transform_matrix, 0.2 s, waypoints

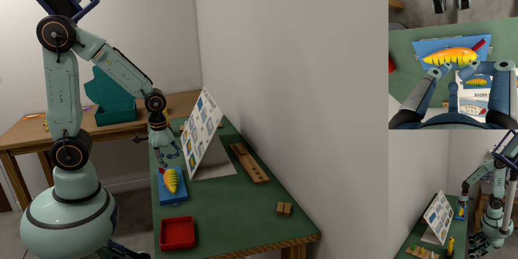R 270 -7 100, 0 0 -100, 61 79 0, 9, tips 0 1 146, 16 9 111, -16 9 109. Base. Camera 238 -937 625, 15 91 -40, 97 -21 -10
matrix: -0.794 0.608 -0.003 0.270 0.608 0.794 -0.002 -0.007 0.001 -0.003 -1.000 0.100; gripper: 0.009; thumb: 0.000 0.001 0.146; index: 0.016 0.009 0.111; middle: -0.016 0.009 0.109
base: 0.000 0.000 0.000

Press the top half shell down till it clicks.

matrix: -0.767 0.642 -0.003 0.270 0.642 0.767 -0.002 -0.013 0.001 -0.003 -1.000 0.098; thumb: 0.000 0.000 0.147; index: 0.017 0.010 0.109; middle: -0.016 0.009 0.108
